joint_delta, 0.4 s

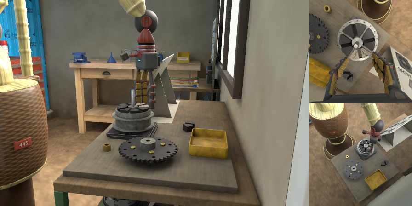R joints -33 25 19 99 0 36 -24, 501 310 125, 0 0 -100, -84 55 0, 82. Torso joints 266. Base. Camera 1004 -463 353, -50 83 -25, 85 52 0

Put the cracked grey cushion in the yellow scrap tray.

R500500502501499494501500 B500500500
